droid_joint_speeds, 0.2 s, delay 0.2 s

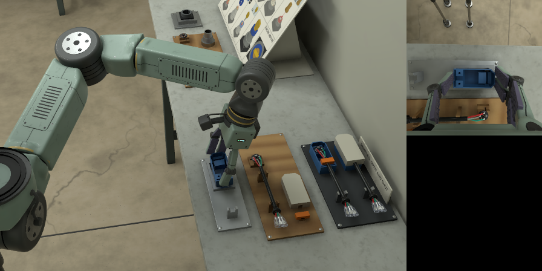R joints -69 106 88 99 68 103 150, 649 171 37, -25 4 -97, 0 100 4, 81. Torso joints 553. Camera 456 -633 909, 14 71 -69, 98 -19 0

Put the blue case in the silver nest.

[0.07, -0.06, 0.05, -0.17, -0.07, 0.10, 0.10, 0.38, 0.000]
